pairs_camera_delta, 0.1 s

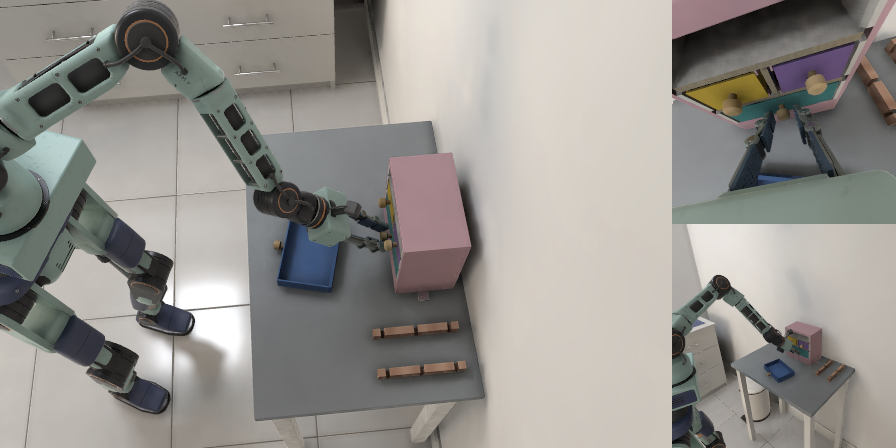R 91 25 1340, 70 25 66, 10 89 -44, 34. Base. Camera 2073, -1 -44 -90

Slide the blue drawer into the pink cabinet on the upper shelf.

position x=-24 y=-1 z=-7 grip=+10 | base forward=+0 left=+0 turn_left=+0.0
